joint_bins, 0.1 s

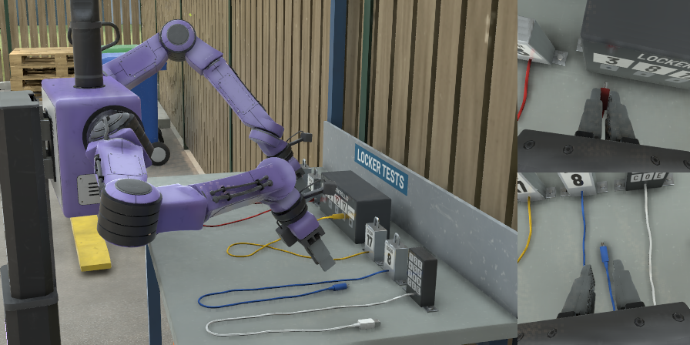R joints 118 106 53 135 39 71 17, 440 -385 953, 54 0 -84, -1 -100 0, 27. L joints 126 3 29 94 84 29 74, 614 70 937, 53 -7 -85, -13 -99 1, 11. Torso joints 777. Base. Camera -169 -1589 1506, 35 90 -27, 93 -36 0

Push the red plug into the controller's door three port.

128 128 128 128 128 128 128 74 125 128 129 123 131 129 122 0 128 128 128 128
